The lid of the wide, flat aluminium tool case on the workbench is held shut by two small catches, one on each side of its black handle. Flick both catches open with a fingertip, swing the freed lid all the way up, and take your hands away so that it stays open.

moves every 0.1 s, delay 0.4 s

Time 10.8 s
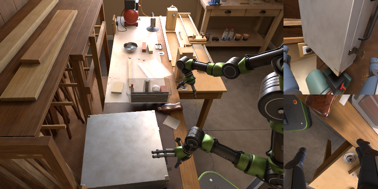C544 R588754524500600500428500570126t500425646i512574647m488574647e633667480 L530739376424564492564577507126t500601628i512399630m488399630e637688336

L487501529
L481502537
L476502543
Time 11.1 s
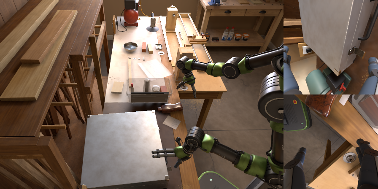C544 R588754524500600500428500570126t500425646i512574647m488574647e633667480 L530739376424564492564577507126t500600629i512399630m488399630e637688336

L474503545
L474503545
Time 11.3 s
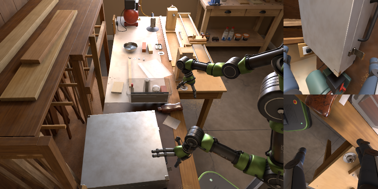C544 R588754524500600500428500570126t500425646i512574647m488574647e633667480 L530739378424564492564577507126t500603627i512399630m488399630e635688336

L474504543
L477508532
